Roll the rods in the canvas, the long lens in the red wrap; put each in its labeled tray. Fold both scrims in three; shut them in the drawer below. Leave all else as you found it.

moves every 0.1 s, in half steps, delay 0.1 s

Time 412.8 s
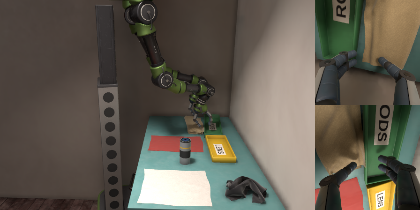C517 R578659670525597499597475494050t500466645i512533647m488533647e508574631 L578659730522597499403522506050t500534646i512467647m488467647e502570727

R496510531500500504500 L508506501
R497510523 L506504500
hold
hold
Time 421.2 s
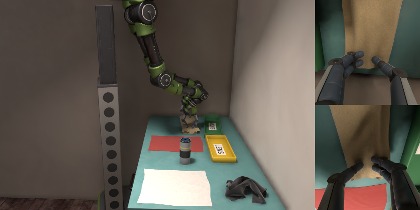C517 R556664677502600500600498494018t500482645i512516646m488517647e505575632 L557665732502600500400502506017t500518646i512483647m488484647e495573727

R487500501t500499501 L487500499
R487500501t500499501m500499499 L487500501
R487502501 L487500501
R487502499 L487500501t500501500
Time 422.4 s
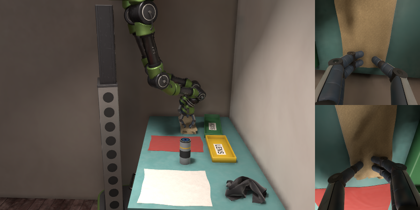C517 R552664677502600500600498494018t500482646i512517646m488517646e502576631 L553664732502600500400502506018t500518646i512483647m488484647e491574727

Rt500499500
hold
hold
R496500498
R494500500 L494500500
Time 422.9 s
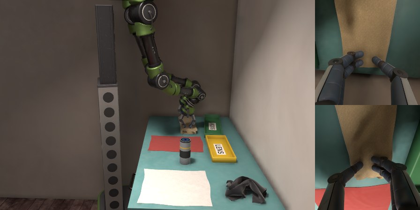C517 R552664677502600500600498494018t500481646i512516646m488517646e502576631 L554664732502600500400502506018t500519645i512483647m488484647e491574727

R489500500 L489500500
R487500501 L487500501t500500501
R485500500 L487500501
R485500500i500501501m500500501 L487500499t500499500
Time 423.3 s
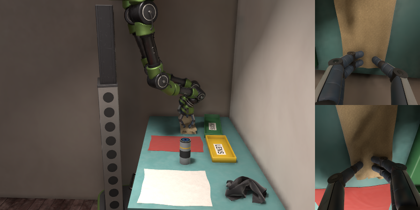C517 R550665677502600500600498494018t500481646i512516646m488517646e500576630 L552665732502600500400502506018t500519646i512483647m488484647e489575727

R487500499 L487500499
R487502499m500500501 L487500499
R487502499t500500499 L487500501
R485502500 L487500501
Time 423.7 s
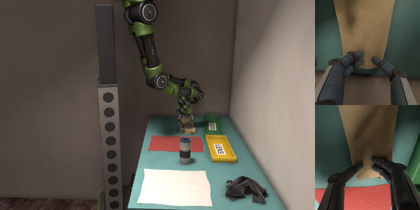C517 R549664677502600500600498494019t500482646i512517647m488517647e499577629 L551665732502600500400502506018t500518646i512483647m488483647e487575727

R485502500 L487500501
R485500500 L487500501i500501500
R485500500t500500501m500499500 L487500499
R485502500m500499499 L487500499
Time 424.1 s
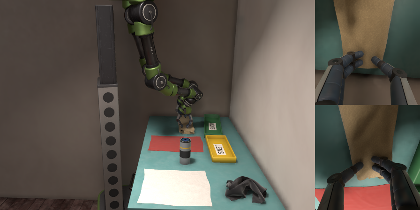C517 R547664677502600500600498494019t500482645i512517647m488518647e497577629 L549665732502600500400502506018t500518646i512482647m488483647e485576727

R486502498 L487500499t500501500
R486502498 L487500501
R487500499 L487500501
Ri500499499
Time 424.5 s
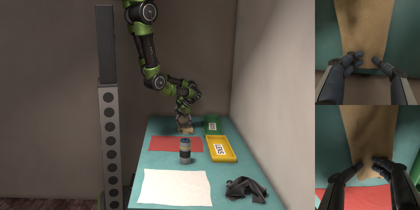C517 R545664678502600500600498494018t500482646i512518647m488517646e496578628 L547665732502600500400502506019t500518646i512482647m488483647e483576727

R494500500 Li500502500
hold
hold
Lt500499500i500502499
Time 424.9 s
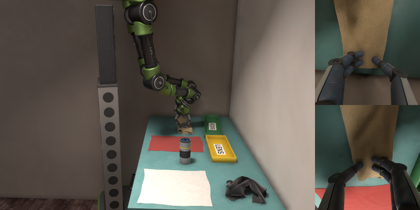C517 R544664678502600500600498494017t500482646i512517646m488517646e495578628 L546664733502600500400502506019t500518646i512483647m488483647e482577727

Rt500499500
R498494499m500501501e504492502 L498494499e504492500
R498482499i500500501e504482502 L498482499e504482500
R498474499e504472502 L498474499e504472500
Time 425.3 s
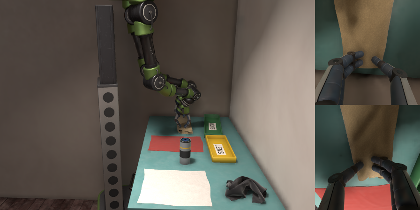C517 R544664678502600500600498494018t500482646i512517646m488517647e495577628 L546664733502600500400502506017t500518646i512484646m488483647e482576727

R498474499e504474502 L498476499i500499500e504474500
R498486499
Lt500501500
hold
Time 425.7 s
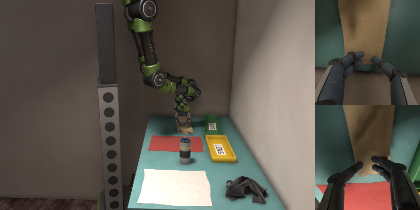C517 R544661678502600500600498494019t500482646i512517647m488518647e496573628 L546661733502600500400502506017t500518646i512483646m488483647e482572727

hold
B504499499
B514498495
L501498498 B527496489
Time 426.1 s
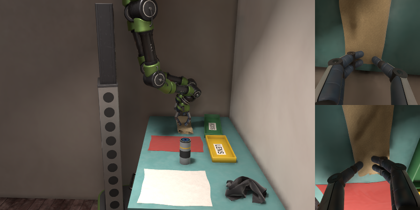C517 R545660677502600500600498494019t500482646i512517647m488518647e498573628 L548660732502600500400502507018t500518646i512483646m488483647e485572727

B537494485
B540492484
B537493486
B527495490
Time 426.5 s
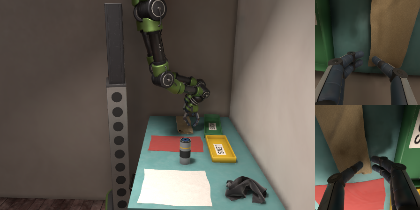C517 R563661673502600500599498489019t500482646i512517647m488518647e512573626 L568661728502600500401502511018t500518646i512483646m488483647e504572725

B513498495
hold
hold
hold
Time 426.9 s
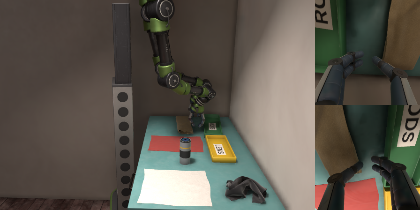C517 R565660672502600500599498489019t500482646i512517647m488518647e514574625 L570660727502600500401502512018t500518646i512483646m488483647e506573725

hold
hold
hold
hold
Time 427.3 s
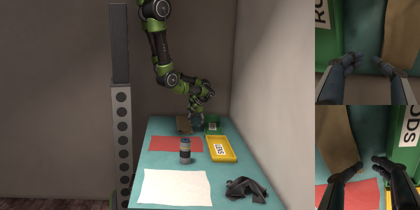C517 R566661672502600500599498489019t500482646i512517647m488518647e515573626 L571661727502600500401502512018t500518646i512483646m488483647e507572725

hold
hold
hold
hold
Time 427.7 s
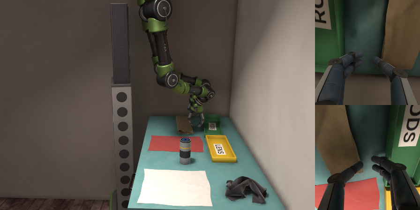C517 R565660672502600500599498489019t500482646i512517647m488518647e514573625 L571661727502600500401502512018t500518646i512483646m488483647e507572725

hold
R506500500t500497500i500503500m500502500 L509500499t500503500i500496500m500496500
R513500500500498500500t500494500i500506500m500505500 L515498499500498500500t500506500i500494500m500494500
R523498502500496500500t500495500 L530498500500496500500t500505500
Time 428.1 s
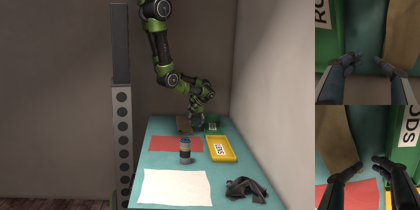C517 R566661672502600500599498489023t500479646i512519647m488519647e515573626 L572661727502600500401502511024t500521646i512480646m488480647e508572725

R533498503500494500500 L542498500500494500500
R541498504500492500500 L552498502500494500500
R545500505 L556498503500494500500
R547504504500494500500 L559500502500494500500
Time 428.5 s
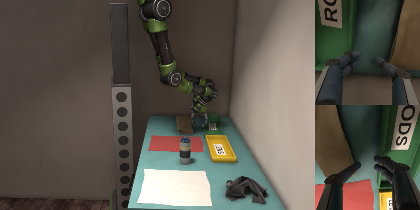C517 R573661673502600500600498493030t500476646i512523647m488523647e521572629 L580661727502600500400502508030t500524646i512477646m488477647e518569725

R545508503 L556502503
R534516501 L548512502
R521524501 L534522501500498500500
R509526499 L519528500
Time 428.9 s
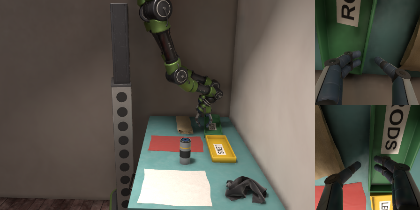C517 R579663674501600500600499494030t500476646i512523647m488523647e529569633 L589663728501600500400501506030t500524646i512477646m488477647e531563726

R503524499 L507526498
L501516498
L498508499
R498500499
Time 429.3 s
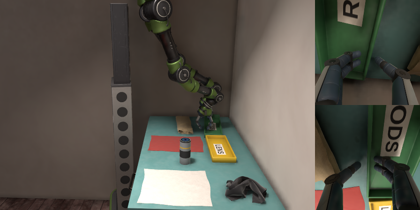C517 R580666674502600500600498494030t500476646i512523647m488523647e531568634 L590667728501600500400501506030t500524646i512477646m488477647e537559726

hold
hold
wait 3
L496496499
hold
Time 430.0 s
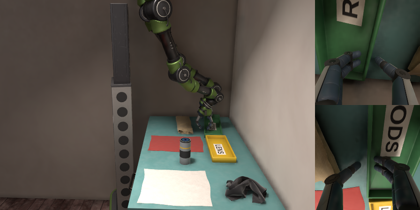C517 R580667674502600500600498494030t500476646i512523647m488523647e531568634 L590667728501600500400501506030t500524646i512477646m488477647e537559726

L496496499
hold
hold
R496500499 L494498500
R494500500 L490498499
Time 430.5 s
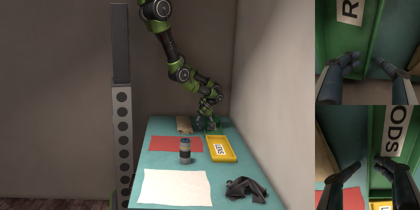C517 R580667674502600500600498494030t500476646i512523647m488523647e531568634 L590667728501600500400501506030t500524646i512477646m488477647e537560726

R491498501 L483498500
R487498500 L477498500
R485498501 L474496501
R483498500 L472498501
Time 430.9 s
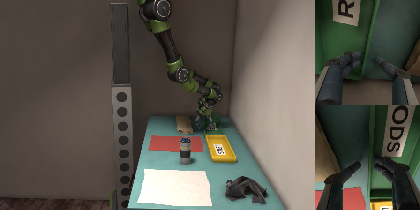C517 R578667674502600500600498494030t500476646i512523647m488523647e530568634 L587667728501600500400501506030t500524646i512477646m488477647e531563726

R485498501 L472496501
R485498499 L472498501
R485498499 L472498501
R485498499 L472498501
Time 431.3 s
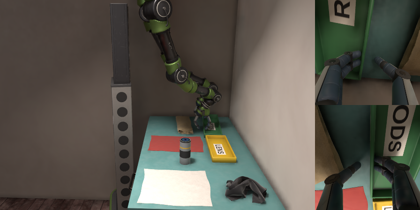C517 R576666674502600500600498494030t500476646i512523647m488523647e528569633 L583666728501600500400501506030t500524646i512477646m488477647e525566726

R485500501 L472498501
R485498501 L472498501
R485498501 L472498501
R485498499 L473498499
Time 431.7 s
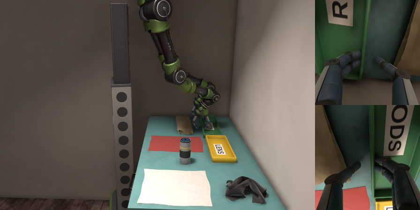C517 R574666674502600500600498494030t500476646i512523647m488523647e526570632 L579666728501600500400502506030t500524646i512477646m488477647e519569726

R487500500498500499500 L477498500
R490500499 L483500500
hold
hold
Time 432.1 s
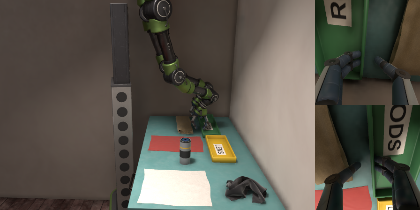C517 R572666674502600499600498494030t500476646i512523647m488523647e524570631 L576666729502600500400502506030t500524646i512477646m488477647e516570726

hold
R498498499
hold
R498496499t500492500i500507500m500508500 L498494499t500508500i500492500m500492500
R498492499t500484500i500516500m500516500 L499490497t500517500i500483500m500483500
R500484500t500477500i500523500m500523500 L499484497501502498500t500524500i500476500m500476500
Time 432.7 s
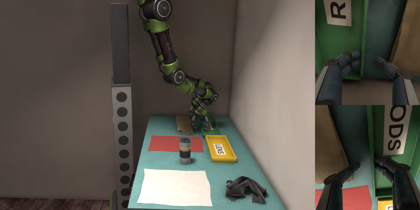C517 R572666674502600499600498494043t500469646i512529647m488529647e524571631 L576666729501600500400501506044t500531646i512470646m488470647e515570726

R501476498502502501500t500474499i500526499m500526499 L501476498t500526500i500473500m500473500
R501472498t500474500i500527499m500527499 L501472498t500527500i500472500m500473500
R499474497t500473500i500527499m500527499 L498474499t500527499i500472499m500473499
R494478500501500498500t500480500i500516500m500516500 L494478500499500497500t500517500i500482500
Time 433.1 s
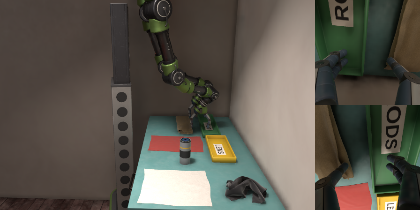C517 R573662674502600500600498493108t500437646i512562647m488562647e522571630 L576662728502600500400502507111t500564646i512436647m488437648e513571726

R486482504499500496500i500510500m500510500 L483484500499500496500t500510499i500490499m500489499
R474486508500500494500i500506500m500506500 L473488499498500493500t500504500i500497500
R464490511499500491500 L462490499499500491500
R460494511 L458494500t500501500
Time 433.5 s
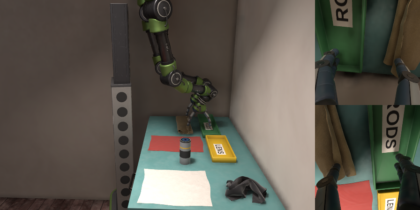C517 R570660675505600500600495493126t500425646i512574647m488574647e518573628 L573660728505600499400506507126t500575646i512426646m488426646e506573726

R460496511 L458496500
R463498510 L460498499501500498500
R463500510 L460498499
R461500509 L458500500
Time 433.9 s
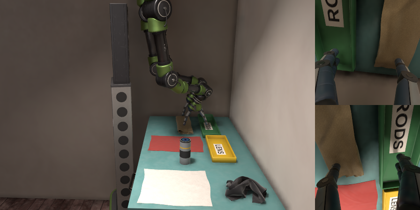C517 R563659677506600500600494493126t500425646i512574647m488574647e513574626 L566659728507600499401507507126t500575646i512426647m488426647e498574725

R460498511 L458500500
R459500509 L458500500
R460500511 L458500498
R461500509 L460500499
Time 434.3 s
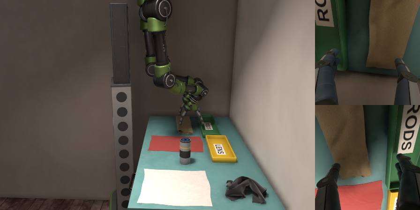C517 R557659679507600500600493493126t500425646i512574647m488574647e509574624 L559659728507600499401507507126t500575646i512426647m488426647e490575725

R463500508 L464500500
R468500506 L466500499
R472500507 L470500500
R475502506 L475502500
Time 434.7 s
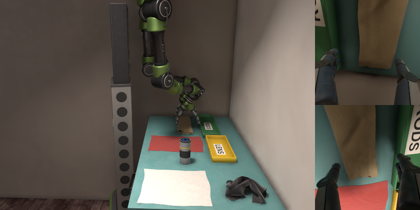C517 R551660681507600500600493493126t500425646i512574647m488574647e507575622 L553660728507600499401507507126t500575646i512426647m488426647e485575725

R480504503 L478504501499500502500
R484506503501500503500 L483506500501500504500
R487510502501500504500 L487510500
R491512501501500504500 L490512499501500504500
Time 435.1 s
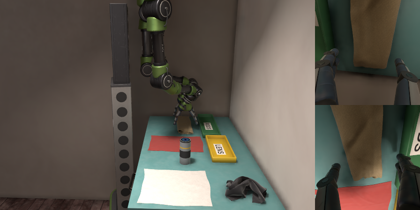C517 R548661681505600500600495493126t500425646i512574647m488574647e506575622 L550661729506600499400506507126t500575646i512426647m488426647e483575725

R494512500501500504500 L494512500
L496508499501500503500
hold
hold
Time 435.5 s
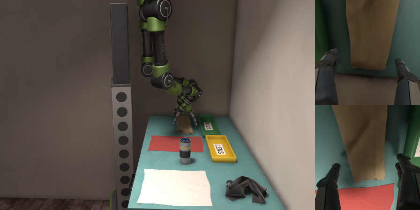C517 R548662681503600500600497493126t500425646i512574647m488574647e507575623 L550662729504600500400504507126t500575646i512426647m488426647e484575725

L498498499
hold
R498500499
hold
R498502499 L498502499
R498506499 L498504499
R498510499499498502500 L498510499499500502500
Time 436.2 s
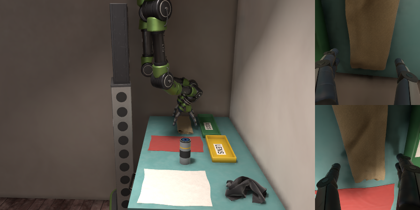C517 R548663681503600500600497493126t500425646i512574647m488574647e507575623 L550663729504600500400504507126t500575646i512426647m488426647e484575725

R498516499 L498514499
R498518499501500503500 L500518500499500504500
R498520499501500503500 L498520499
R498520499501500503500 L498520499501498504500
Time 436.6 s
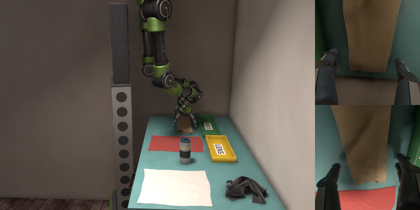C517 R547666681502600500600498494126t500425646i512574647m488574647e508574624 L550666729502600499400502507126t500575646i512426647m488426647e487575725

R498520499 L498518499
R497516497499500502500 L498514499
R498510499 L498510499
R498506499 L498506499
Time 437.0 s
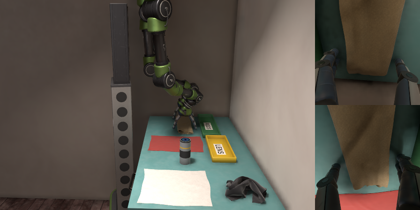C517 R547669681501600500600499494126t500425646i512574647m488574647e510574626 L549668729501600500400501506126t500575646i512426647m488426647e489575725

hold
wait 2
Rt500504500i500495500m500495500 Lt500496500i500504500m500504500
Rt500512500i500488500m500488500 Lt500488500i500512500m500512500
Li500512500m500512500
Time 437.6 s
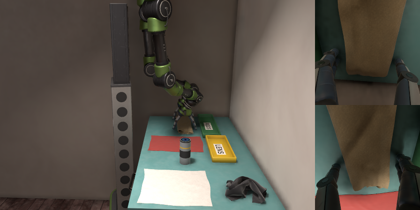C517 R547669681501600500600499494126t500428646i512571647m488571647e510574626 L550669729501600500400501506126t500573646i512429647m488429647e489575725

Rt500510499i500490499m500490499 Lt500490499i500511499m500511499
Rt500510499i500490499m500490499 Lt500490500i500511500m500511500
Rt500511500i500489500m500489500 Lt500489500i500511500m500512500
Rt500501500i500499500m500499500 Lt500499500i500501500m500501500
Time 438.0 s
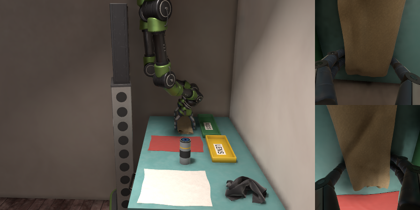C517 R547669681501600500600499494097t500442645i512556647m488556647e510574626 L550669729501600500400501506097t500558646i512444647m488444647e489575725

Rt500506500i500495500m500495500 Lt500495500i500504500m500504500
Rt500511500i500492500m500492500 Lt500490500i500507500m500507500
Rt500514500i500490500m500490500 Lt500487500i500510500m500510500
Rt500512500i500490500m500490500 Lt500488500i500510500m500510500
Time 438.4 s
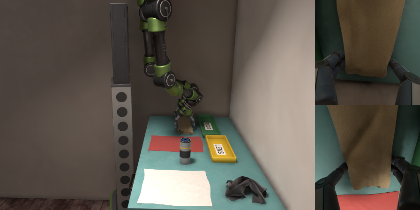C517 R547669681501600500600499494081t500452646i512549647m488549647e510574626 L550669729501600500400501506082t500550646i512451647m488451647e489575725

Rt500509500i500492500m500491500 Lt500491500i500508500m500510500
Rt500506500 Lt500494500m500508500
Rt500504500i500496500m500493500 Lt500496500i500504500m500506500
Rt500503500i500497500m500494500 Lt500497500i500503500m500505500
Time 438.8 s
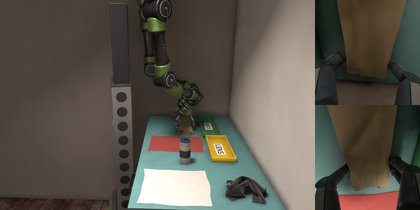C517 R547669681501600500600499494074t500455646i512544647m488548647e510574626 L550669729501600500400501506076t500547646i512455647m488453647e489575725

Rt500502500i500498500m500495500 Lt500498500i500502500m500504500
Rt500502500i500499500m500496500 Lt500499500m500503500
Rt500501500 Li500501500
Rm500497500 Lt500499500
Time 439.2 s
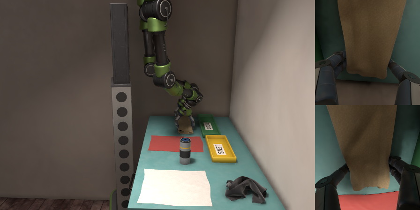C517 R547669681501600500600499494075t500454646i512544647m488547647e510574626 L550669729501600500400501506077t500548646i512455647m488453647e489575725

Lm500502500
Rt500501500
Ri500500499 Lt500499500
hold
hold
Ri500500501
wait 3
Rt500504500i500497500m500495500 Lt500496500i500503500m500504500
Rt500508500i500494500m500492500 Lt500492500i500506500m500507500
Rt500512499i500491499m500489500 Lt500488499i500509499m500511499
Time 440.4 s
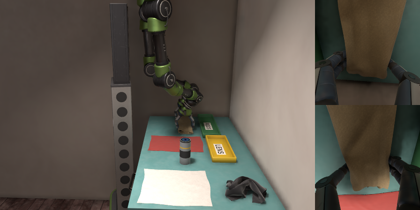C517 R547669681501600500600499494074t500454646i512544647m488547647e510574626 L550669729501600500400501506077t500548646i512455647m488453647e489575725

Rt500512499
Lt500488499i500509499
Rt500512498i500491499m500489499 Lt500488499i500510499m500511499
Lm500511500
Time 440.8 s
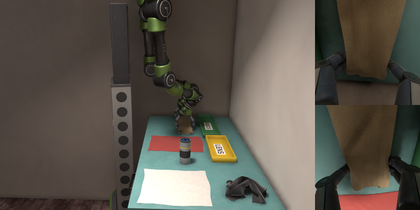C517 R547669681501600500600499494071t500456645i512543647m488545647e510574626 L550669729501600500400501506073t500546645i512456646m488455646e489575725

Rt500512499
Ri500490499 L498500499500500500500
Lt500487499
hold
hold
hold
hold
hold
L500500500
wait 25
R498496499
R498494499 L498498499
R498492499 L498494499
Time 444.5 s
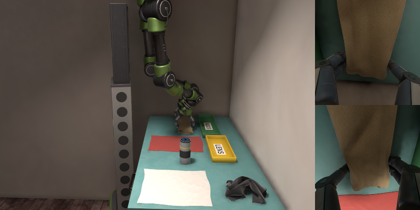C517 R547669681501600500600499494071t500456645i512543646m488545646e510574626 L550669729500600500400500506073t500546645i512456646m488455647e490575725

R498490499 L498490499
R498488499 L498488499
R498486499 L498488499
R499486497 L498486499501500498500
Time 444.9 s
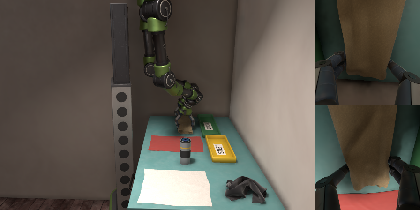C517 R547668681501600500600499494071t500456645i512543646m488545646e509574625 L550668729501600500400501506073t500546645i512456646m488455647e489575725

R499486497 L498486499
R499488497 L498486499
R498488499 L499488497
R498490499501500498500m500489500 L498490499
